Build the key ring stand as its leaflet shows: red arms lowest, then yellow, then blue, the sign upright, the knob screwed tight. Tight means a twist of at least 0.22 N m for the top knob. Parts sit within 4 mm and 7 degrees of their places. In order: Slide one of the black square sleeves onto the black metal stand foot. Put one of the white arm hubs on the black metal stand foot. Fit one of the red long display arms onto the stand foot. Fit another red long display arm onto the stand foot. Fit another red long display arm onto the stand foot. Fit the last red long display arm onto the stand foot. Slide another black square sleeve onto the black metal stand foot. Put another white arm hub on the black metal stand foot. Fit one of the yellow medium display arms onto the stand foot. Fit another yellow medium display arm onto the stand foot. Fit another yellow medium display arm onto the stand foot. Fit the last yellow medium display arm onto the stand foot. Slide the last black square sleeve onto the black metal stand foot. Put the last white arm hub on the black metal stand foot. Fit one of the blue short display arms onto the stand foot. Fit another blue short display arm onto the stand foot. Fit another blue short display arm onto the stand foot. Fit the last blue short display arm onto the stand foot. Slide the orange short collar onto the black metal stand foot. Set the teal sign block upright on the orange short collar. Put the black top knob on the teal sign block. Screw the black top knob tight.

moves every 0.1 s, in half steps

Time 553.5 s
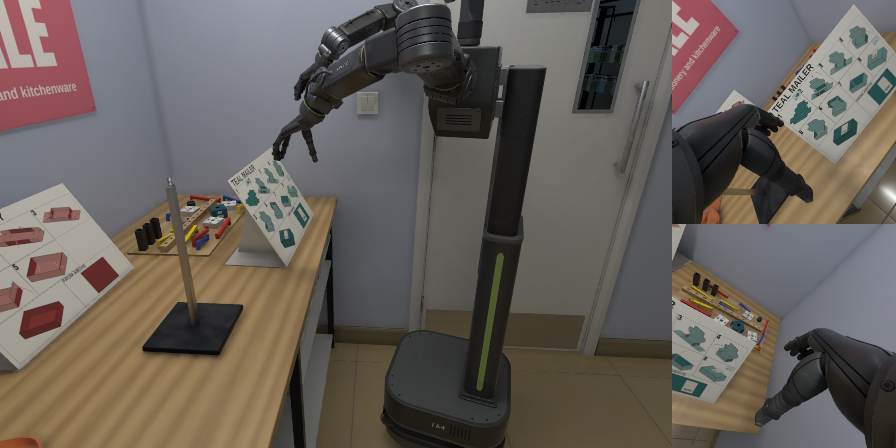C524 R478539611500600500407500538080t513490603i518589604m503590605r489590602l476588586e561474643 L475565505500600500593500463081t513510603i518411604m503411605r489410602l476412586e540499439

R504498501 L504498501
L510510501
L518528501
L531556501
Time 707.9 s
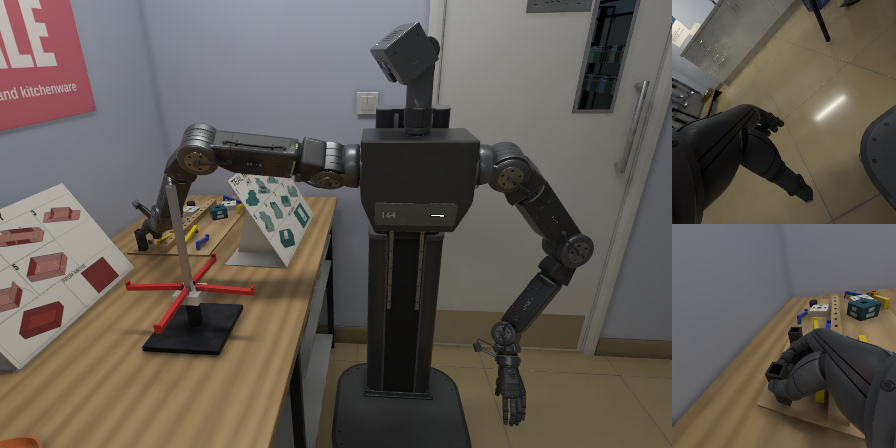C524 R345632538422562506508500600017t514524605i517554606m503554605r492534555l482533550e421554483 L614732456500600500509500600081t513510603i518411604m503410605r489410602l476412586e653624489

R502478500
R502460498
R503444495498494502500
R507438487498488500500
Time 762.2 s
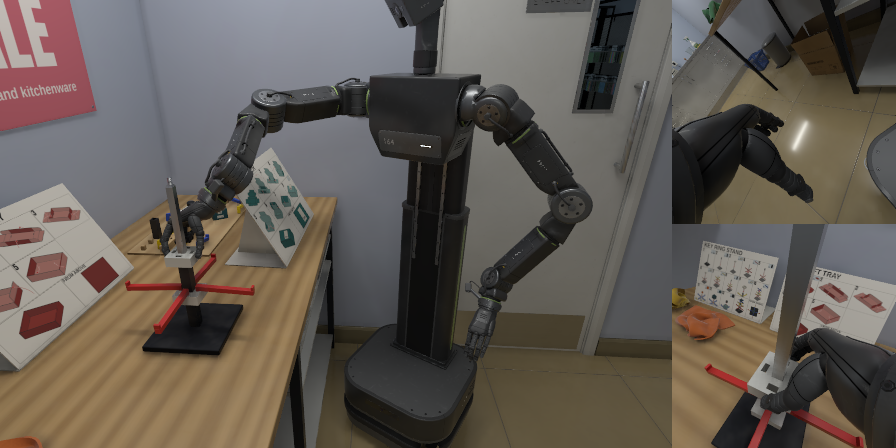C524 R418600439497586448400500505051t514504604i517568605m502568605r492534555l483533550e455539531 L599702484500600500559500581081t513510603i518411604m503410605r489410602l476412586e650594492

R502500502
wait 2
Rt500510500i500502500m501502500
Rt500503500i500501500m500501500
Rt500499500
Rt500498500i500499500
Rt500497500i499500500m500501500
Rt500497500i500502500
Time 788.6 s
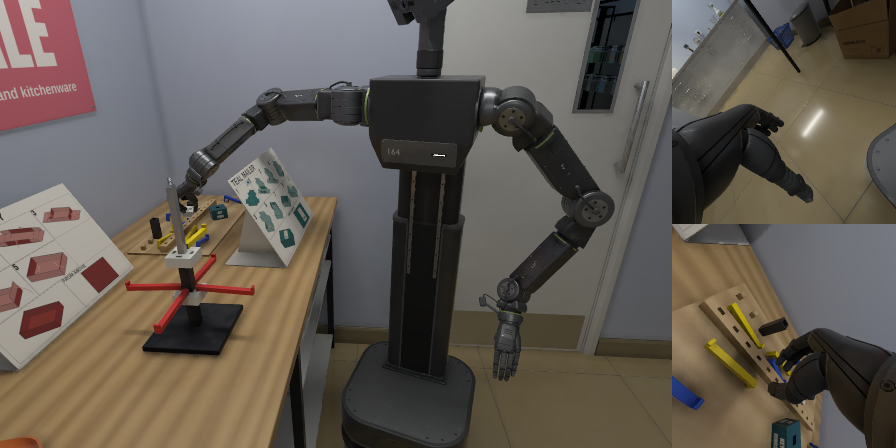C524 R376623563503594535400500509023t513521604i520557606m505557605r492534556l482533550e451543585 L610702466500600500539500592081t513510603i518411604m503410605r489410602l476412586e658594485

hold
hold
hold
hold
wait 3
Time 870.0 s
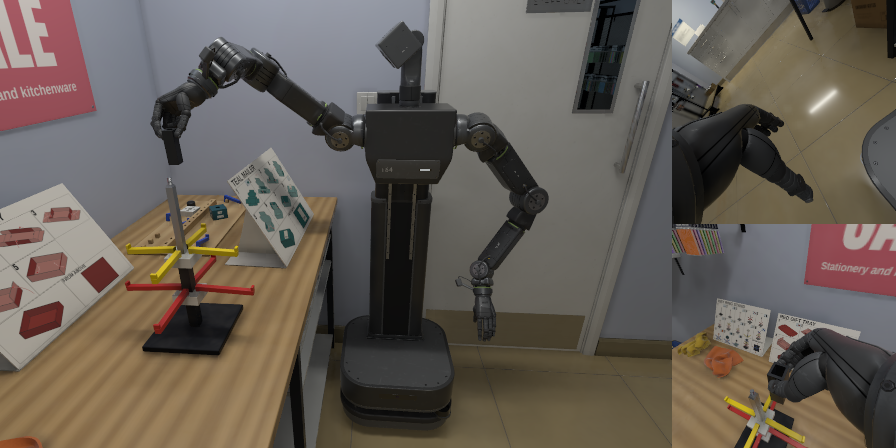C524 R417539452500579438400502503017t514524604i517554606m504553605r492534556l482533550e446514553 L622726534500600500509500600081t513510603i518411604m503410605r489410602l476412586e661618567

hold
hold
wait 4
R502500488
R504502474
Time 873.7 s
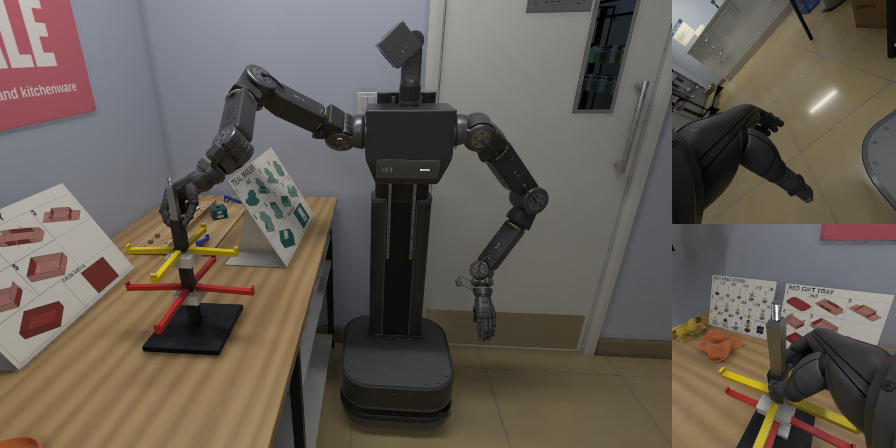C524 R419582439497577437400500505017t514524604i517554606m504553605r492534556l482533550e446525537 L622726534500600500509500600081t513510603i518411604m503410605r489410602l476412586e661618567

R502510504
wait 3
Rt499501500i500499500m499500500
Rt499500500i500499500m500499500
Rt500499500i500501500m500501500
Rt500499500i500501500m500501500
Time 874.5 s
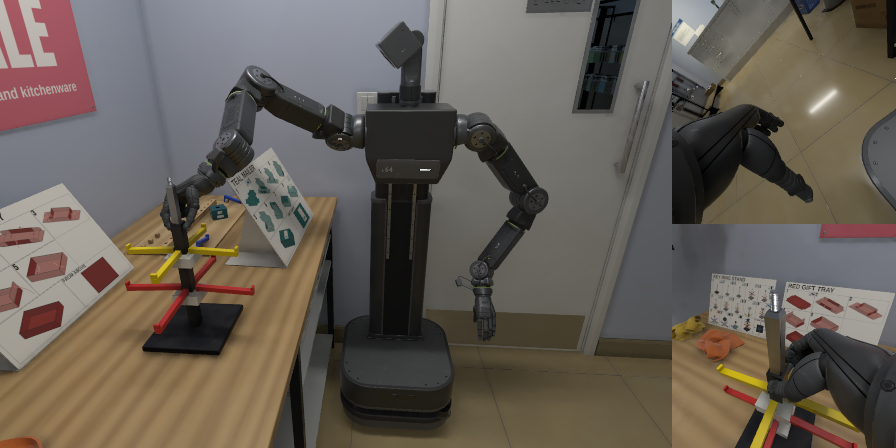C524 R419584439497577437400500505020t514522605i518555606m504555605r492534556l482533550e445525537 L622726534500600500509500600081t513510603i518411604m503410605r489410602l476412586e661618567

Rt500498500i500502500m500502500
Rt500497500i499503500m500503500
Rt499494500i500506500m500506500
Rt499496500i501505500m501506500
Ri502504500
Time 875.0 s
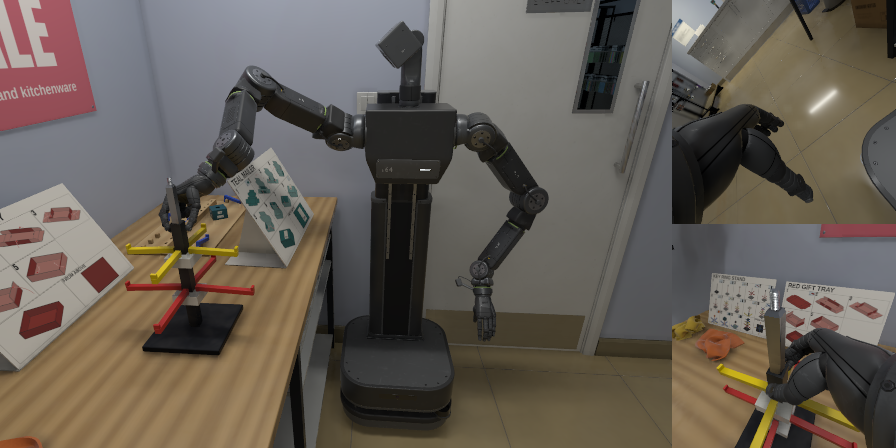C524 R419584439497577437400500505031t514517605i518561606m504561605r492534556l482533550e445525537 L622726534500600500509500600081t513510603i518411604m503410605r489410602l476412586e661618567

Rt499499500
hold
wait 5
R500490508
R502472522
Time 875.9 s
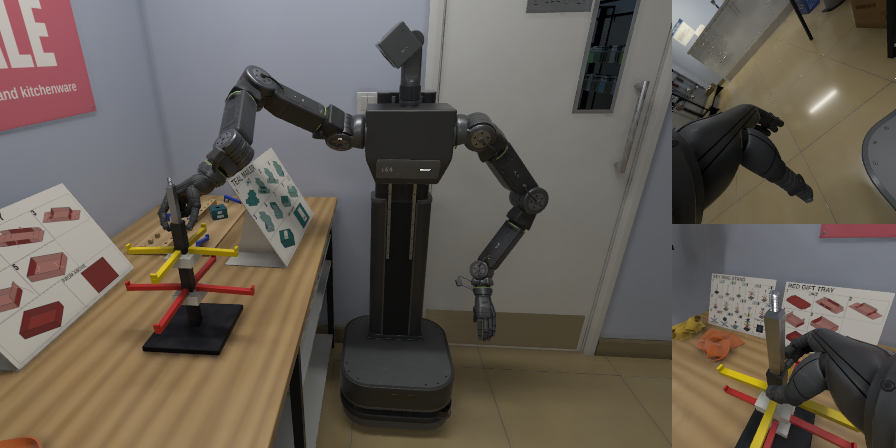C524 R419583440497577437400500505033t513516605i519562606m505562606r492534556l482533550e445525537 L622726534500600500509500600081t513510603i518411604m503410605r489410602l476412586e661618567

R502460534
R502454540
R502462534
R502476520
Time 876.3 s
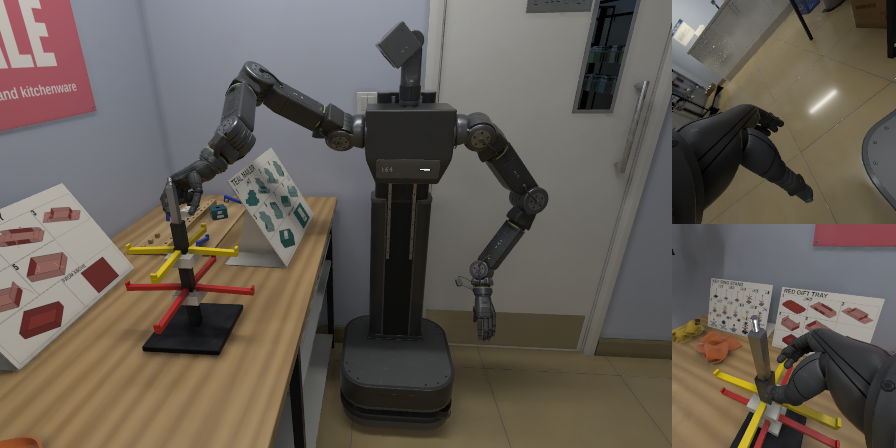C524 R419577445497577437400500505033t513516605i519562606m505562606r492534556l482533550e444522543 L622726534500600500509500600081t513510603i518411604m503410605r489410602l476412586e661618567

hold
hold
hold
hold
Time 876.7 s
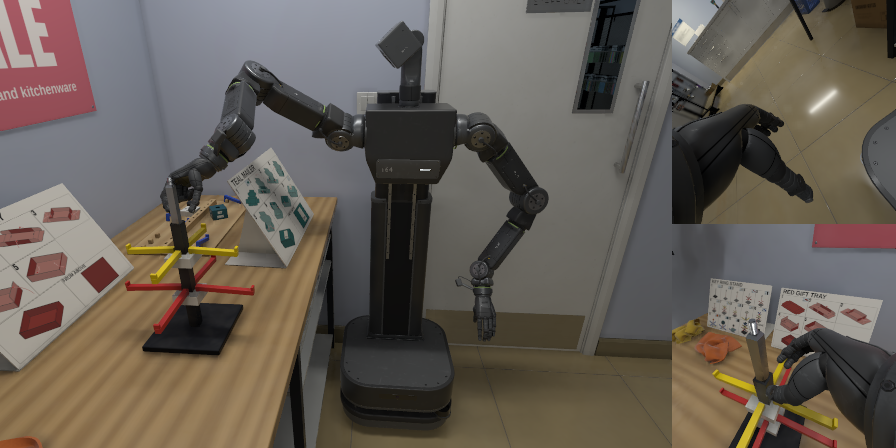C524 R419576445497577437400500505033t513516605i519562606m505562606r492534556l482533550e444522544 L622726534500600500509500600081t513510603i518411604m503410605r489410602l476412586e661618567

R494498522500504500500t500498500i501502500m500502500
R486500544502508500500t500493500i501507500m500507500
R474502572502514500500t500487500i501512500m500512500
R464506596504520500500t500483500i500516500m500516500
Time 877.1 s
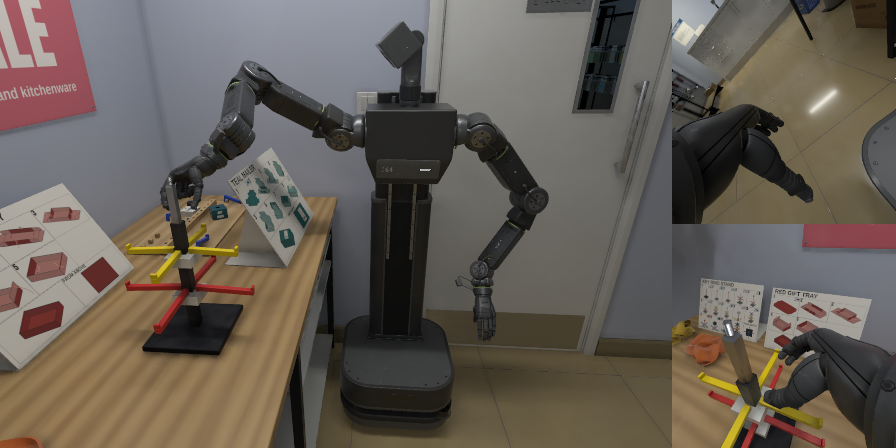C524 R416577453494578438400500510051t513508605i520571606m505571606r492534556l482533550e442522549 L622726534500600500509500600081t513510603i518411604m503410605r489410602l476412586e661618567

R454512614504526500500
R450518626504532500500i500506499
R448524630504536498500
R450528630504538498500e488506578
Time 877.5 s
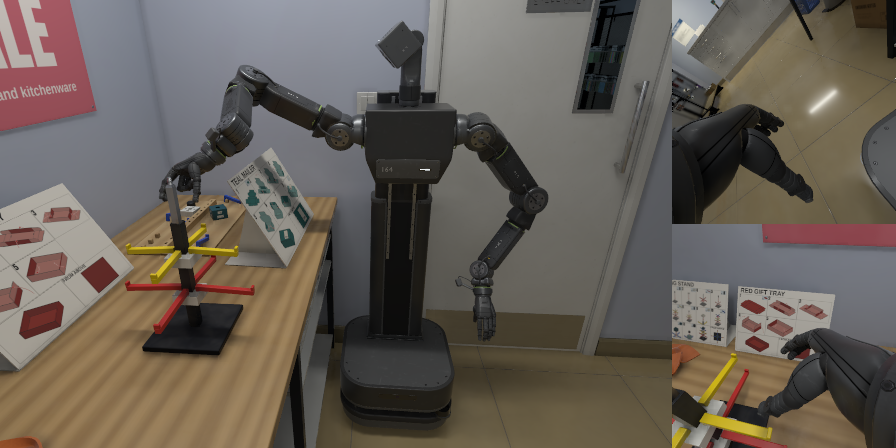C524 R408579472484579440403500526070t513498605i520580605m505580606r492534556l482533550e437525563 L622726534500600500509500600081t513510603i518411604m503410605r489410602l476412586e661618567

R448530632506540498500e504484568
R446530632506542500500e512474560
R444530634506544500500e516472554
R444530634504544498500
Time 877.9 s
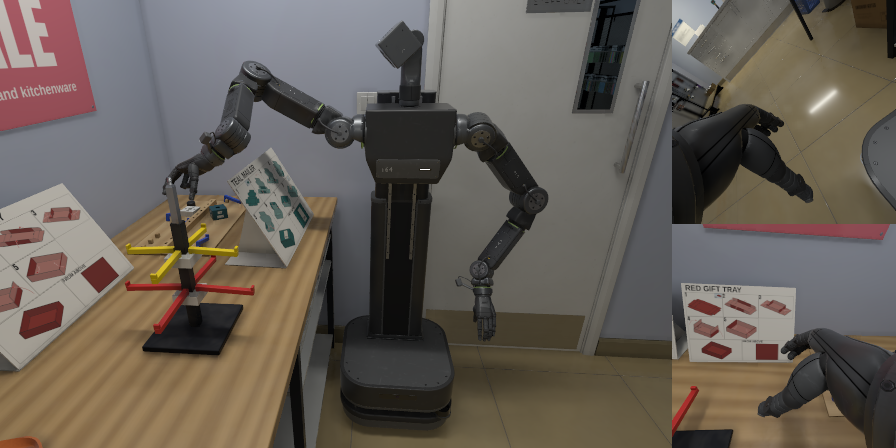C524 R400584493473580447411500546070t513497605i520580605m505581606r492534556l482533550e438522574 L622726534500600500509500600081t513510603i518411604m503410605r489410602l476412586e661618567

R444532634504544498500
R444534634504544498500
R446534634504544498500
R444534632504546500500
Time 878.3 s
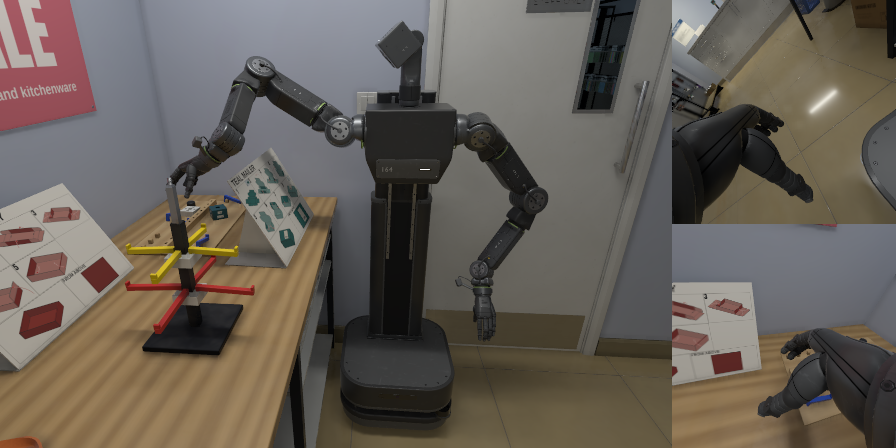C524 R391590514462581455424501565070t513497605i520580605m505581606r492534556l482533550e441520581 L622726534500600500509500600081t513510603i518411604m503410605r489410602l476412586e661618567

R446534632504546500500
R446536632504544500500
R446536632504544500500
R446536632502544498500
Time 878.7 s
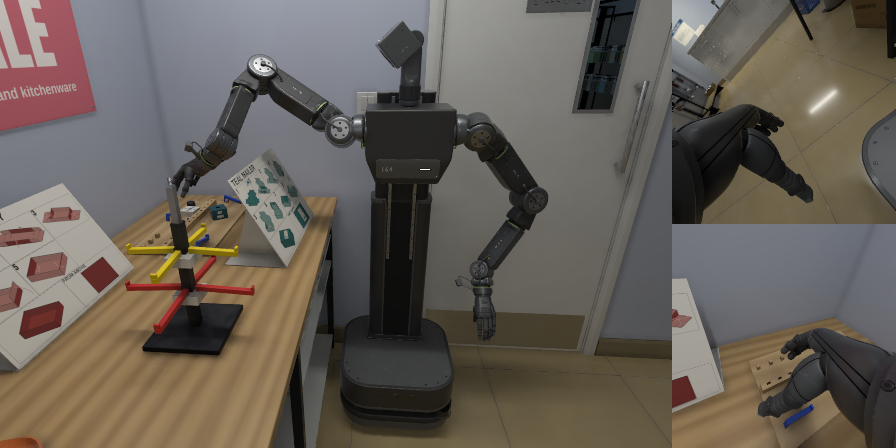C524 R382596535454582467442500581070t513497605i520580605m505581606r492534556l482533550e442518585 L622726534500600500509500600081t513510603i518411604m503410605r489410602l476412586e661618567

R446536632502544498500
R448538632502544498500
R448538632502542500500
R450540632502542500500
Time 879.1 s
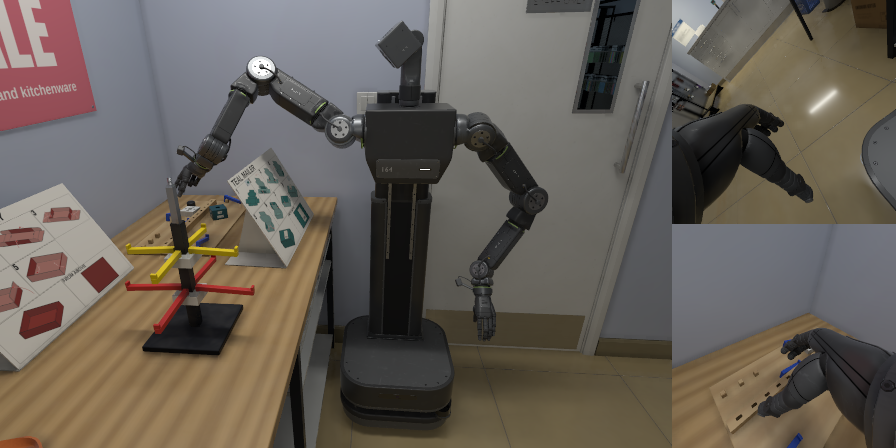C524 R374603556448583478462501592070t513497605i520580605m505581606r492534556l482533550e442519588 L622726534500600500509500600081t513510603i518411604m503410605r489410602l476412586e661618567

R450540634504542500500
R452542632504542498500
R454542632502540498500
R456544632502540498500
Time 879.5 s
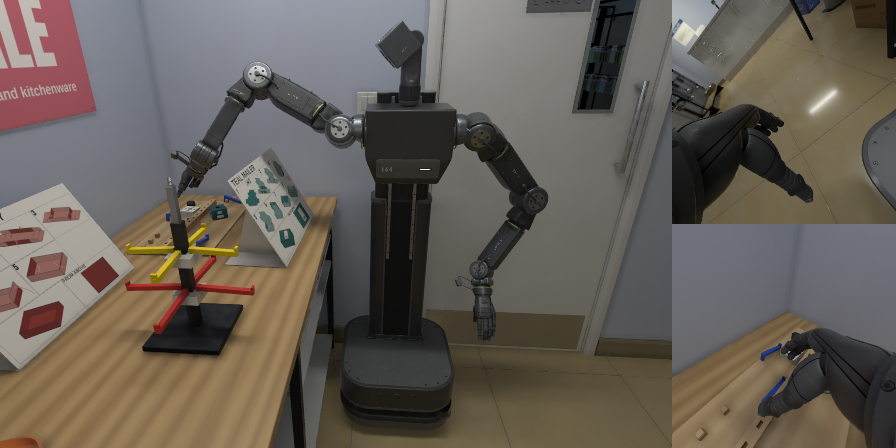C524 R366610578446584490483500599070t513497605i520580605m505581606r492534556l482533550e440523589 L622726534500600500509500600081t513510603i518411604m503410605r489410602l476412586e661618567

R458546632502540500500
R460550632502538500500
R464552628500536500500
R468552622500534500500
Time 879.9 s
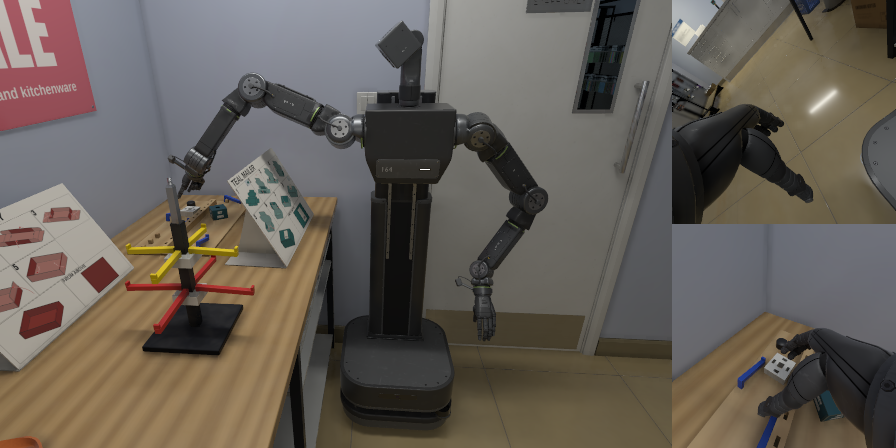C524 R360619599446584501503500600070t513497605i520580605m505581606r492534556l482533550e436531589 L622726534500600500509500600081t513510603i518411604m503410605r489410602l476412586e661618567

R474548608500530500500
R480542592502526498500
R488534572502520500500
R492526554500516500500
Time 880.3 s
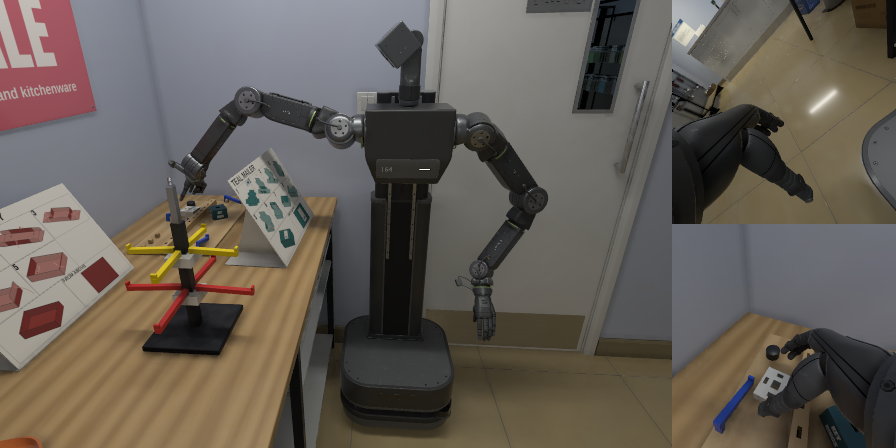C524 R357626613448585509517500599070t513497605i520580605m505581606r492534556l482533550e433540588 L621726534500600500509500600081t513510603i518411604m503410605r489410602l476412586e661618567

R496516532
R498508516
hold
hold
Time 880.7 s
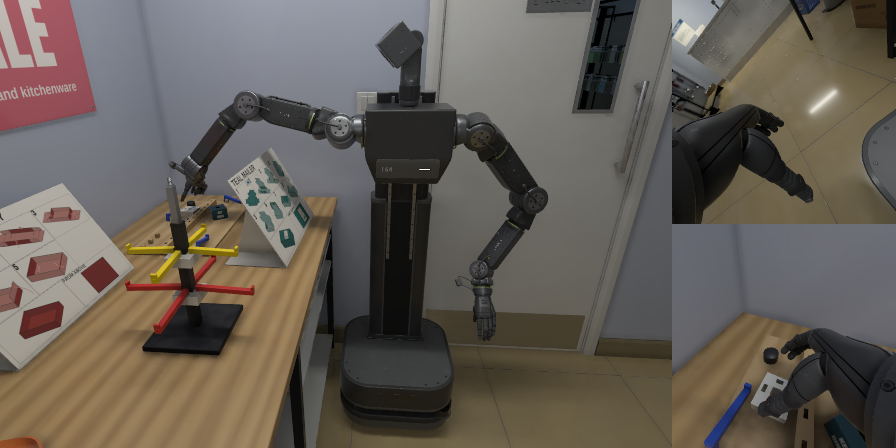C524 R357628616448585510520500598070t513497605i520580605m505581606r492534556l482533550e432542588 L622726534500600500509500600081t513510603i518411604m503410605r489410602l476412586e661618567

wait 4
R504498498
hold
hold
R502498498
hold
hold
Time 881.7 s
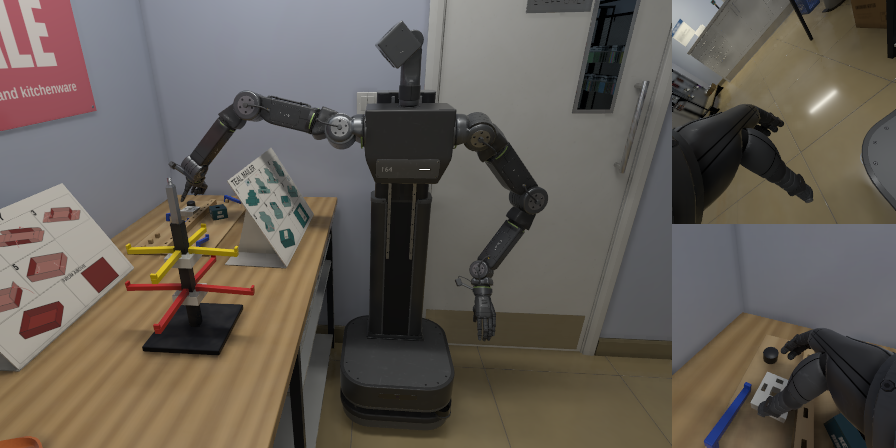C524 R357628616448585510520500598070t513497605i520580605m505581606r492534556l482533550e432543588 L622726534500600500509500600081t513510603i518411604m503410605r489410602l476412586e661618567

hold
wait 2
R502516498
R500538498
R500558496500502500500
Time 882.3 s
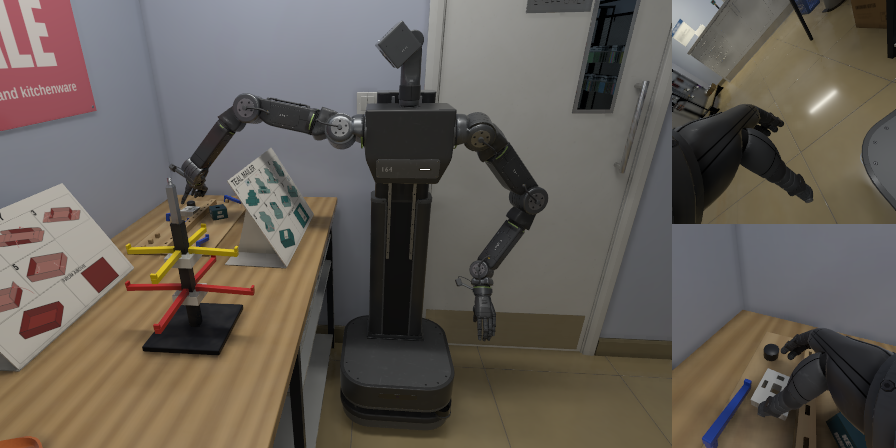C524 R357631616448585510520500598070t513497605i520580605m505581606r492534556l482533550e431544587 L622726534500600500509500600081t513510603i518411604m503410605r489410602l476412586e661618567

R500568498
R500564498
R502552498
R502532498
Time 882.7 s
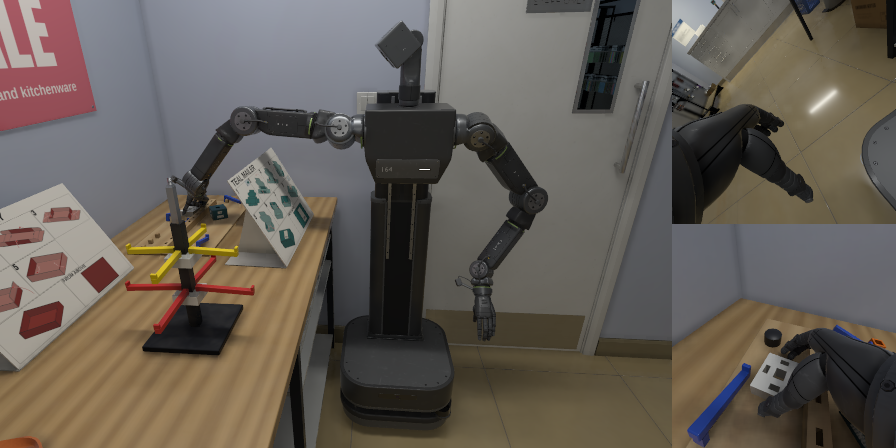C524 R357641615448585511521500598070t513497605i520580605m505581606r492534556l482533550e429553584 L621726534500600500509500600081t513510603i518411604m503410605r489410602l476412586e661618567

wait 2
R502502500
R502502500r500500499
hold
Rt501506500i497494500m498494500
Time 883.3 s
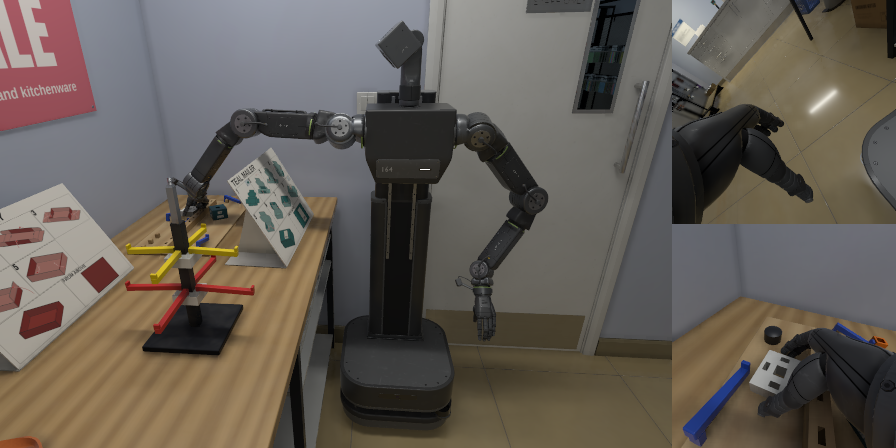C524 R357642615448585511521500598070t513497605i520580605m505581606r491534555l482533550e429555583 L622726534500600500509500600081t513510603i518411604m503410605r489410602l476412586e661618567

Rt501510500i497491500m498490500
Ri498492500
hold
Ri500498500
Rt501504500i500497500m500497499
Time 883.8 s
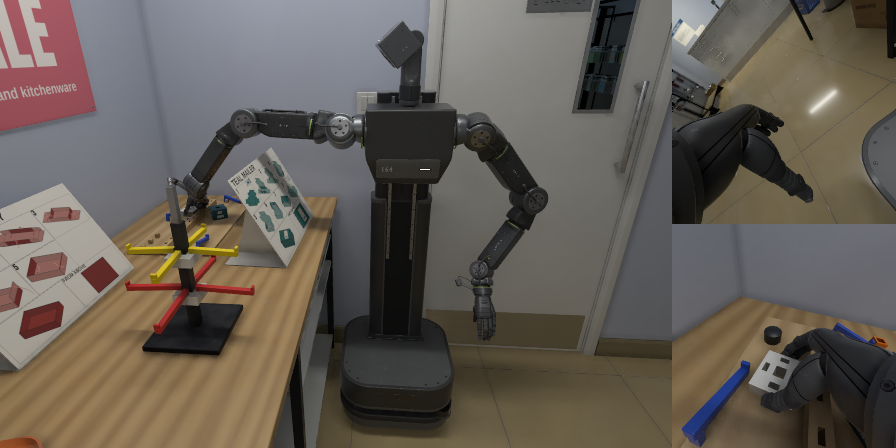C524 R357642616449585511521500598054t514506605i518572605m503572606r491533555l482533550e429555583 L622726534500600500509500600081t513510603i518411604m503410605r489410602l476412586e661618567

Rt501506499i500496500m501496498
Rt501507499i500495500m501495498
Rt500509499i500495500
Rt500510500i500495500m500496500
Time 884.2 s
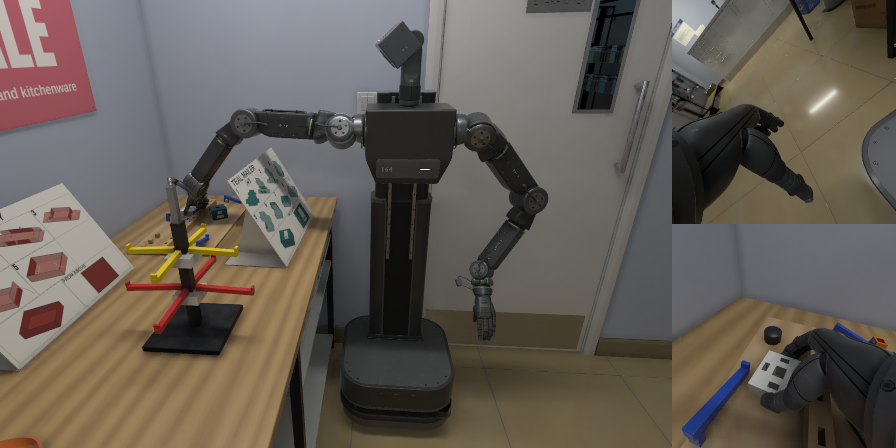C524 R357642616449585511521500598052t515506604i518571605m504571604r491533555l482533550e429555583 L622726534500600500509500600081t513510603i518411604m503410605r489410602l476412586e661618567

Rt499511500i500495500m500496501
hold
hold
R502482498
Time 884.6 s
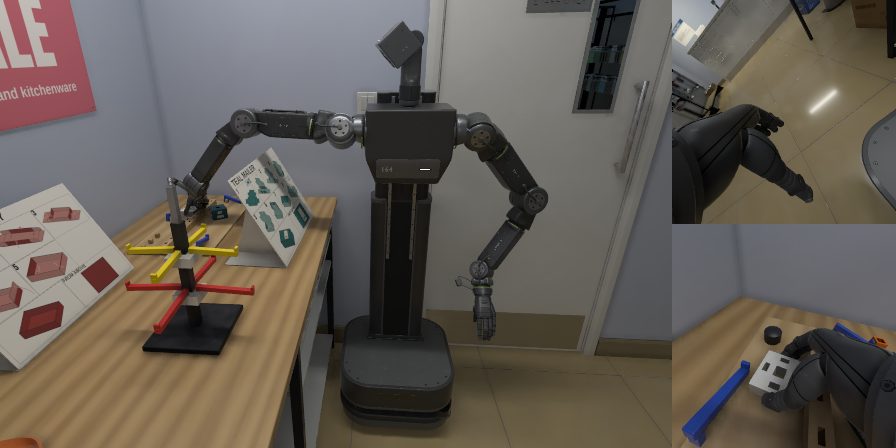C524 R357642615449585511521500598052t514507604i518571605m504571606r491533555l482533550e429555583 L622726534500600500509500600081t513510603i518411604m503410605r489410602l476412586e661618567

R502464498e506470518
R502450494500496502500t499501500i500499500m500499499e508458524
R504446488502490500500t498502500m499499499
R508444466502482500500t498503501
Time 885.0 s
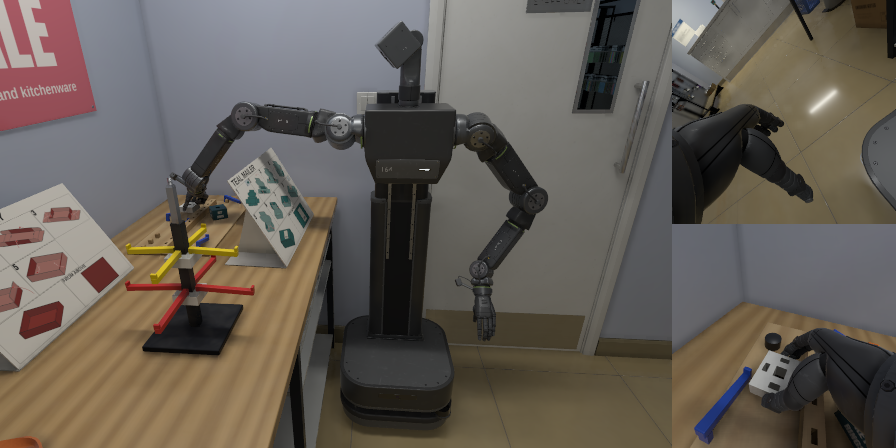C524 R357637615448585510519500598053t513506604i518571605m503572605r492534555l482533550e430549586 L622726534500600500509500600081t513510603i518411604m503410605r489410602l476412586e661618567

R512442442502476498500t499506501m499498499
R518436414502470498500t500508500i499498500m500497499
R522434392502466498500t501510500i499497500m500496500
R526432378500464500500
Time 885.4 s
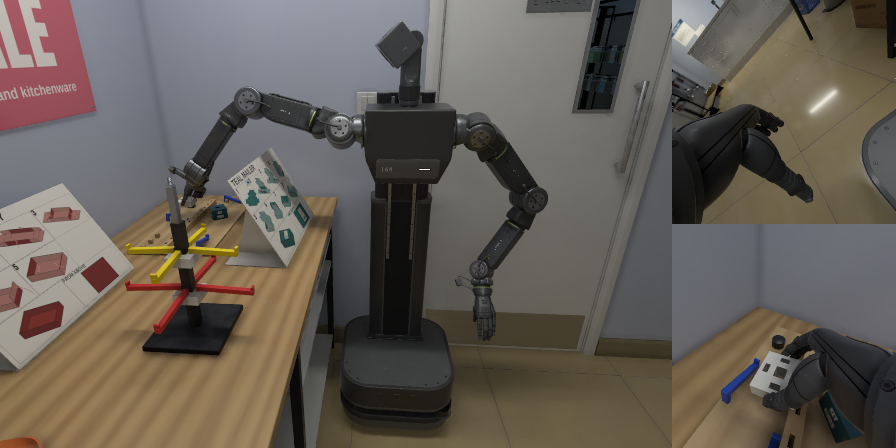C524 R359627603448585504504498600052t512507605i517572605m503572605r492534555l482533550e433539588 L622726534500600500509500600081t513510603i518411604m503410605r489410602l476412586e661618567

R528434372500464500500e522444508
R530434370500464500500
R530436370500464498500
R532438370500464498500
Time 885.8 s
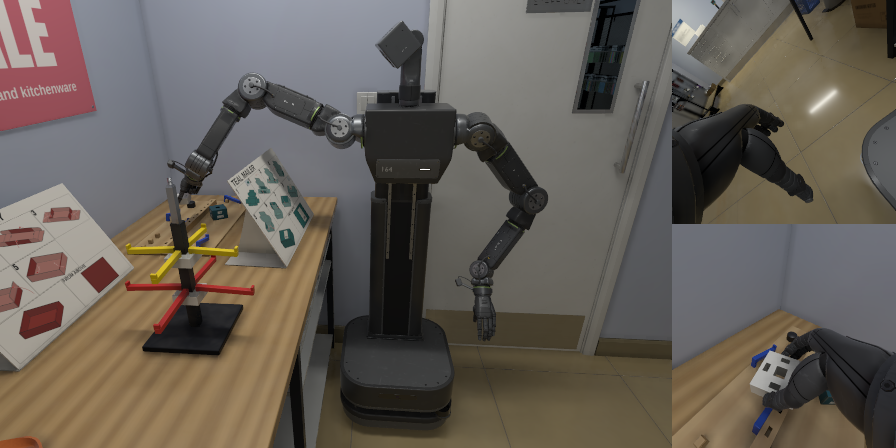C524 R363617582449586494485498599052t512507605i517572605m503572605r492534555l482533550e436530589 L622726534500600500509500600081t513510603i518411604m503410605r489410602l476412586e661618567

R534440370498466498500
R536440370498466500500
R538440370498466500500
R538440372498466500500
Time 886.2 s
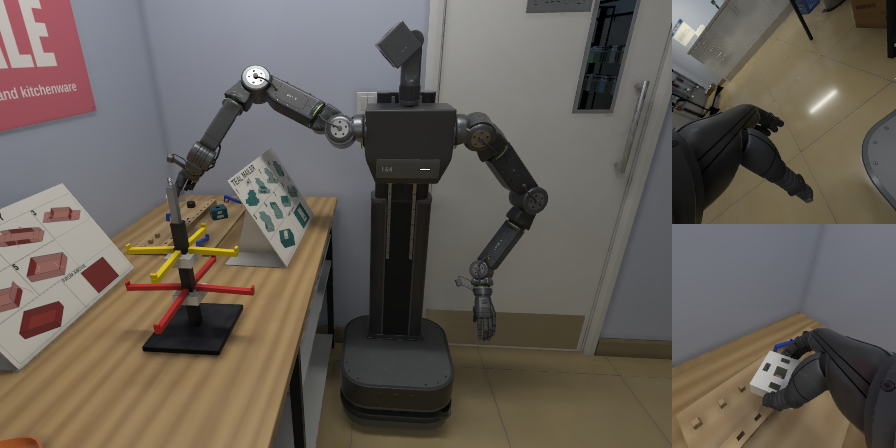C524 R368608561451586485467498594052t512507605i517572605m503572605r492534555l482533550e438525587 L622726534500600500509500600081t513510603i518411604m503410605r489410602l476412586e661618567

R540440372498466500500e504492492
R540440372498466498500e502494488
R540440372498466498500e504484472
R542442372498466500500e506478462
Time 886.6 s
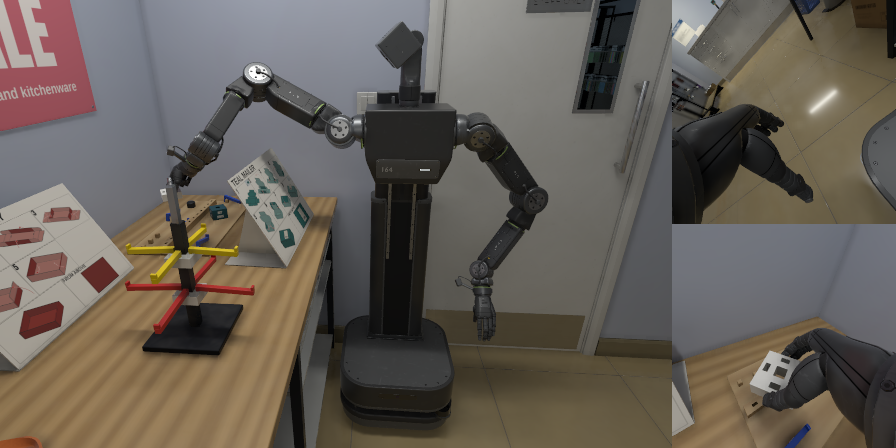C524 R373598540455586476450499587052t512507605i517572605m503572605r492534555l482533550e439524585 L622726534500600500509500600081t513510603i518411604m503410605r489410602l476412586e661618567

R544442374498466500500e512468450
R546442374498464500500e510472450
R546440374498464500500e510476452
R546440374498464498500e514472446
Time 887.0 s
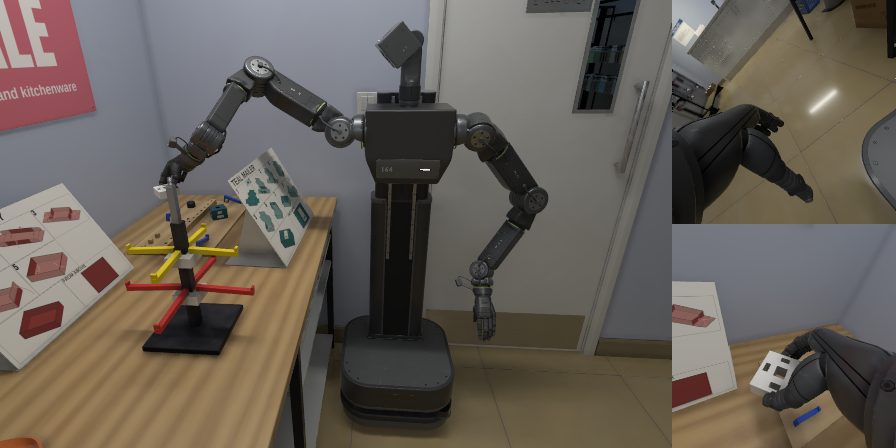C524 R380589520460586467435499576052t512507605i517572605m503572605r492534555l482533550e440519577 L622726534500600500509500600081t513510603i518411604m503410605r489410602l476412586e661618567

R548440376498466498500e516474446
R550440376498464498500e514480448
R550440376498464500500
R552438376496464500500
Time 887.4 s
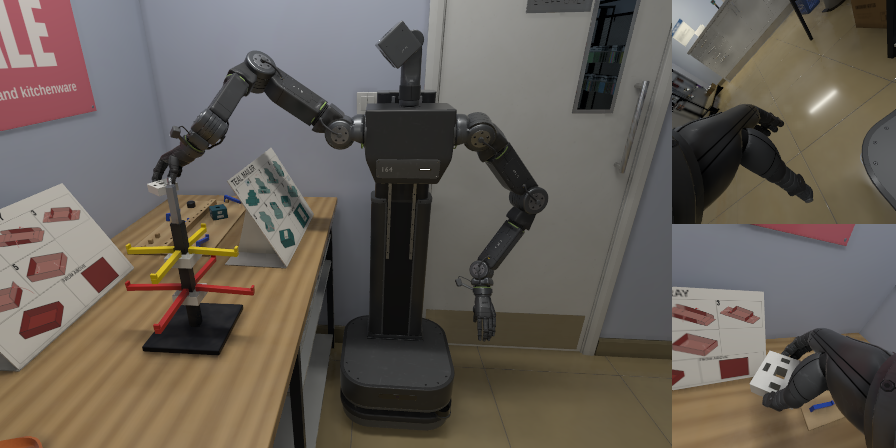C524 R387580499468586460422499562052t512507605i517572605m503572605r492534555l482533550e442516568 L622726534500600500509500600081t513510603i518411604m503410605r489410602l476412586e661618567

R552436378496464500500
R554436380496462500500
R554434382496462500500e510498452
R556432384496460500500
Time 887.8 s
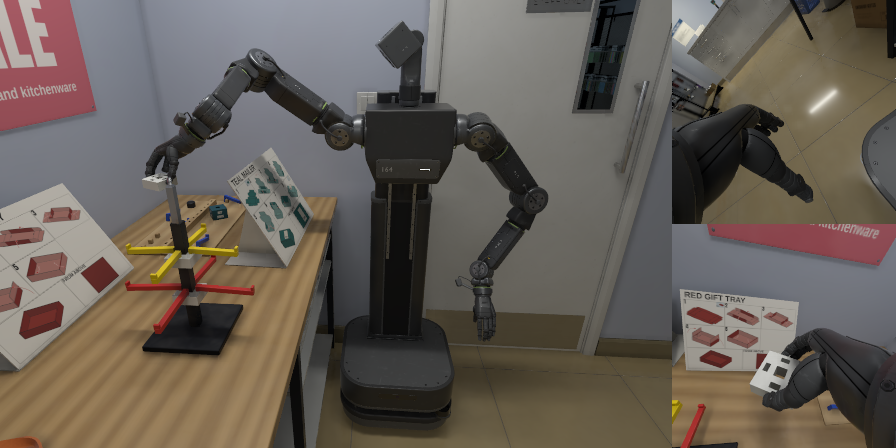C524 R395570479476586454411500546052t512507605i517572605m503572605r492534555l482533550e444514560 L622726534500600500509500600081t513510603i518411604m503410605r489410602l476412586e661618567

R556430386496460500500
R558430392496460500500
R558432398496462500500
R554436410496464500500
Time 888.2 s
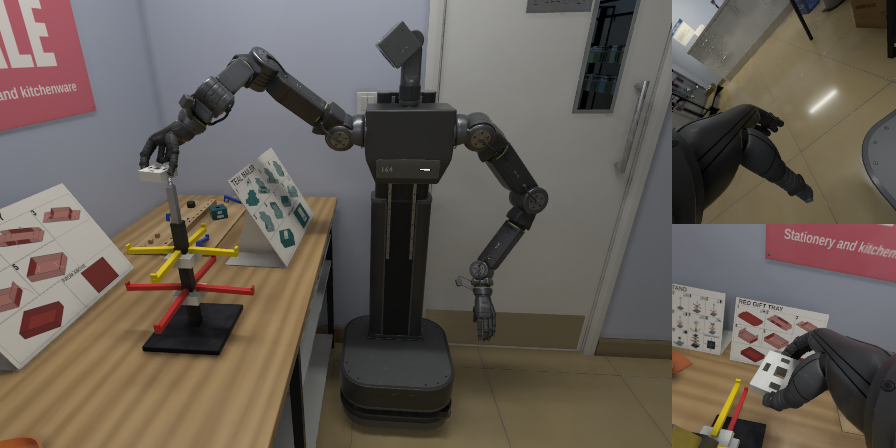C524 R404559461486585449403500526052t512507605i517572605m503572605r492534555l482533550e447513551 L622726534500600500509500600081t513510603i518411604m503410605r489410602l476412586e661618567

R546442426496468500500
R538452444496474502500
R528462460496480502500
R518476476498486500500
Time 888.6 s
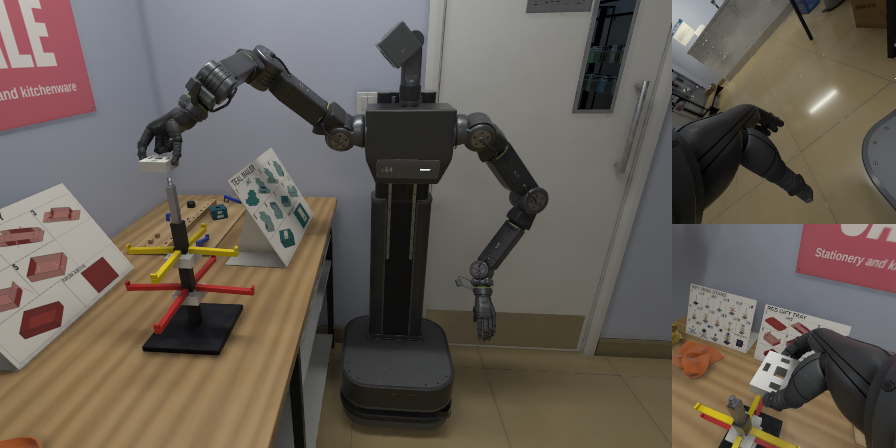C524 R410551450494584447401500511052t512507605i517572605m503572605r492534555l482533550e450512546 L622726534500600500509500600081t513510603i518411604m503410605r489410602l476412586e661618567

R510486488498492500500
hold
hold
hold
hold
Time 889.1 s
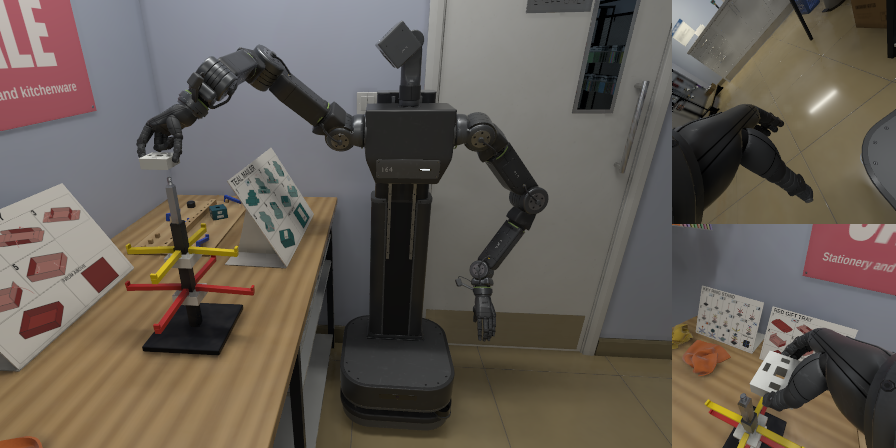C524 R411550449496584446400500508052t512507605i517572605m503572605r492534555l482533550e450512546 L622726534500600500509500600081t513510603i518411604m503410605r489410602l476412586e661618567

hold
R500498504
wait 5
R510498492e498508490
R518500482500500498500e498514480
R526502470e504514468
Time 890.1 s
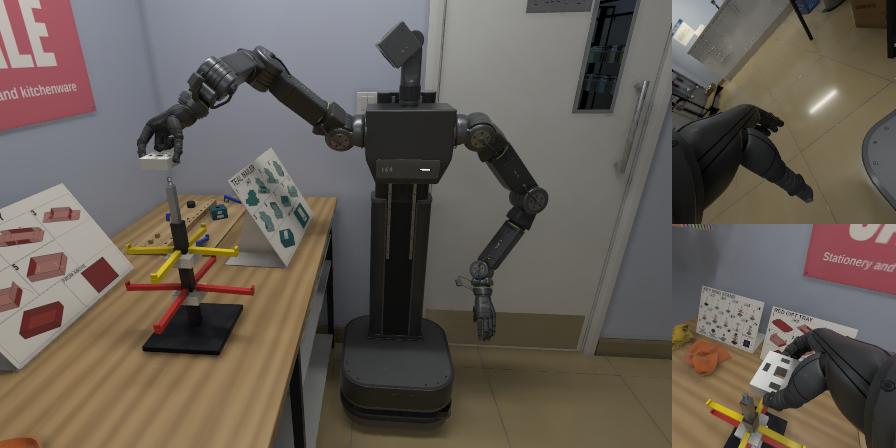C524 R412550448496584446400500508052t512507605i517572605m503572605r492534555l482533550e450513545 L622726534500600500509500600081t513510603i518411604m503410605r489410602l476412586e661618567

R530504466500500498500e504516464
R530502464500502498500e508516462
R530504466e510514462
R524510472500502498500
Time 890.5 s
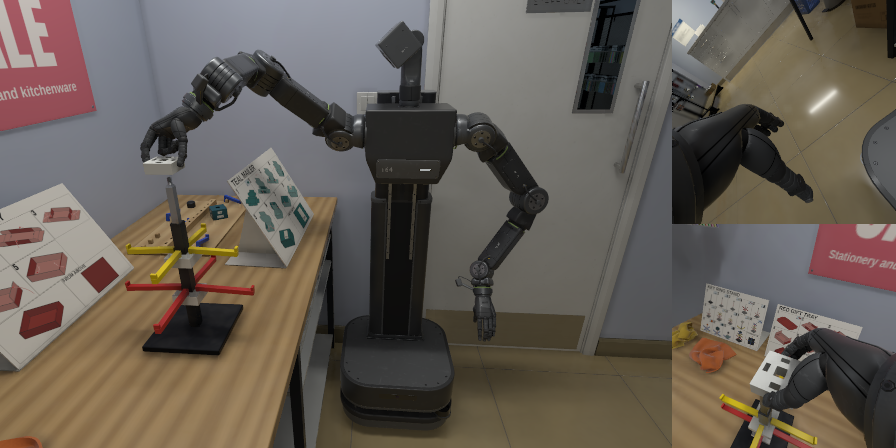C524 R417551441496584446400501508052t512507605i517572605m503572605r492534555l482533550e451516539 L622726534500600500509500600081t513510603i518411604m503410605r489410602l476412586e661618567

R518518480500500498500
R510528490
R506536496
R502538500
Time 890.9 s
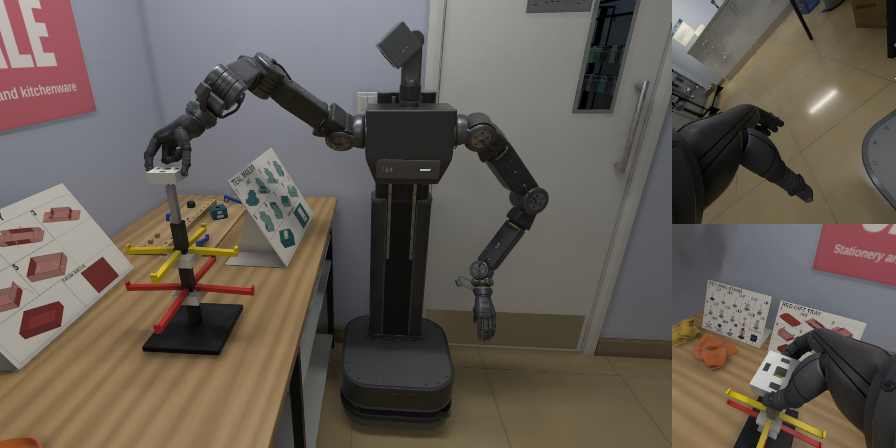C524 R419555439497584447400502509052t512507605i517572605m503572605r492534555l482533550e452517536 L622726534500600500509500600081t513510603i518411604m503410605r489410602l476412586e661618567

R502534502
R502524504
hold
hold
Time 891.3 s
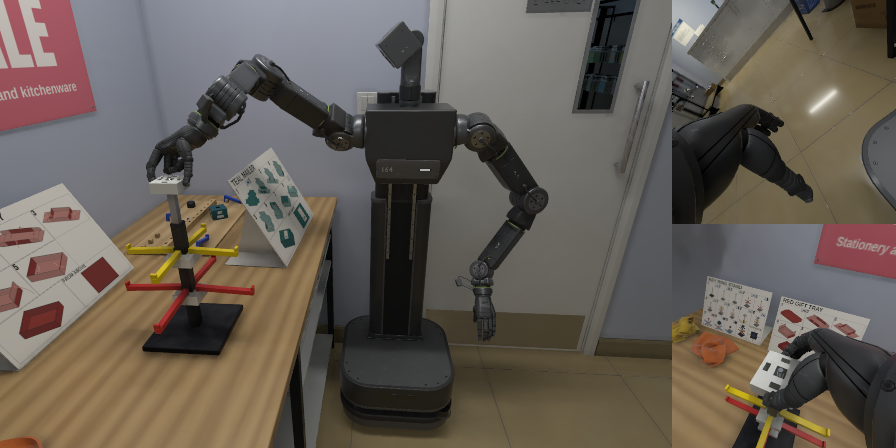C524 R419560438497584446400502508052t512507605i517572605m503572605r492534555l482533550e451518536 L622726534500600500509500600081t513510603i518411604m503410605r489410602l476412586e661618567

hold
hold
R500516502
R500534502
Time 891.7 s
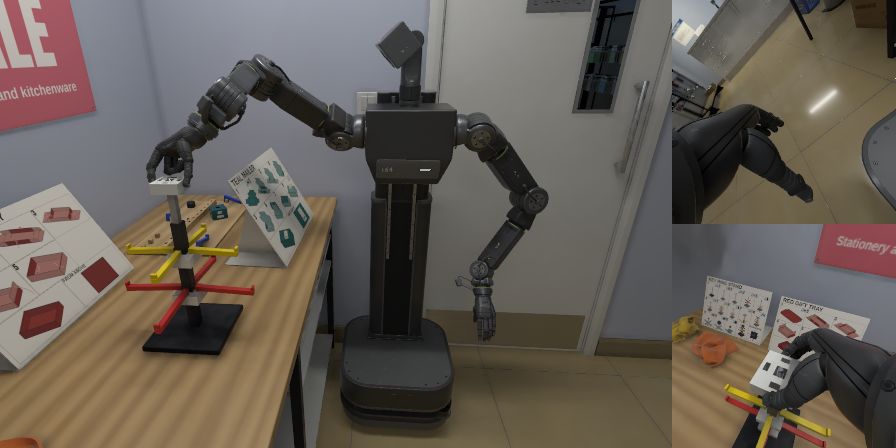C524 R419560439497584446400502508052t513507605i517572605m503572605r492534555l482533550e451518536 L622726534500600500509500600081t513510603i518411604m503410605r489410602l476412586e661618567

R500554502
R502562502
R502562504
R502558504
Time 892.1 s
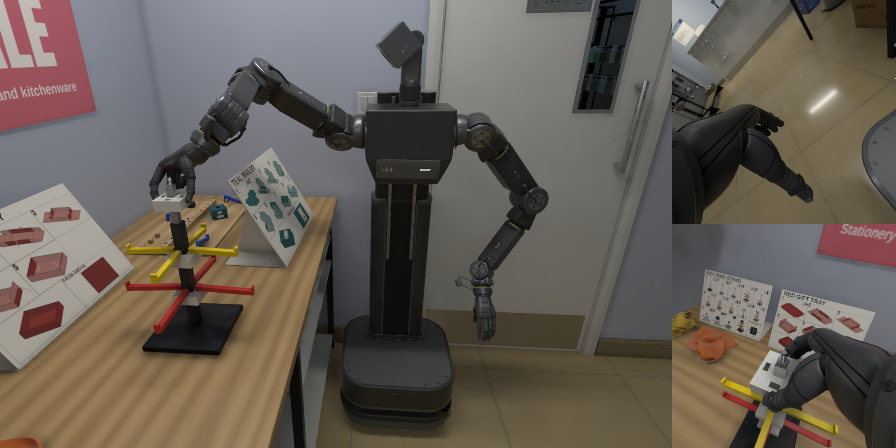C524 R419570438497584447400502509052t512507605i517572605m503572605r492534555l482533550e450520535 L622726534500600500509500600081t513510603i518411604m503410605r489410602l476412586e661618567

R502546504
R502534502
R502520502
hold
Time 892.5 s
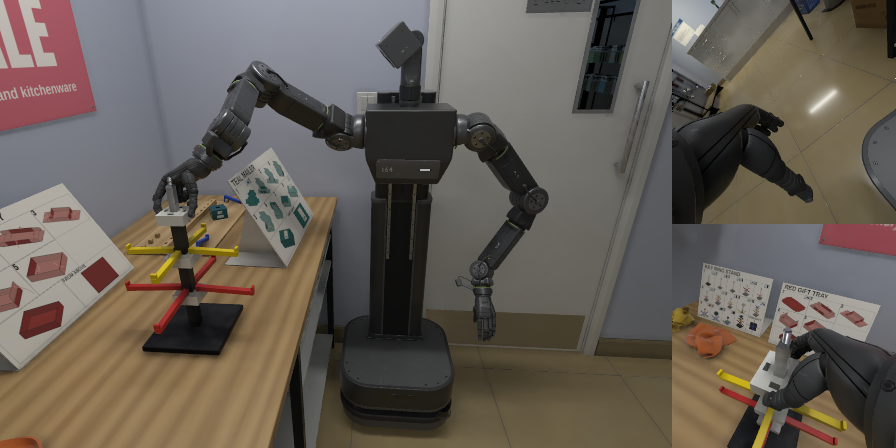C524 R419576438497584446400502508052t512507605i517572605m503572605r492534555l482533550e449522534 L622726534500600500509500600081t513510603i518411604m503410605r489410602l476412586e661618567

hold
hold
Rt500506500i501499500m501499500
Rt500502500i500499500m500499500
Rt500499500i500501500m500501500
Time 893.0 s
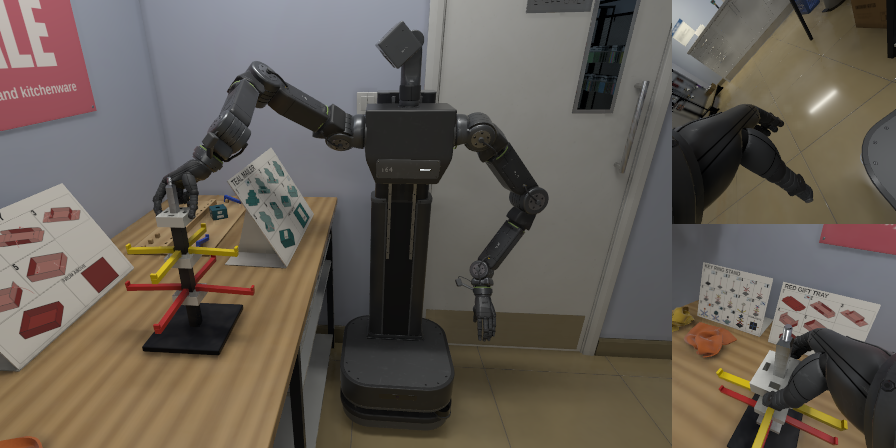C524 R419577438497584447400502508053t512507605i517573605m503573605r492534555l482533550e449522534 L622726534500600500509500600081t513510603i518411604m503410605r489410602l476412586e661618567

Rt500498500
Rt500498500i499502500m500502500
Rt500497500i499503500m500502500
Rt500496500i500504500m499504500
Ri501503500m501504500
Rt500497500i502502500m502503500
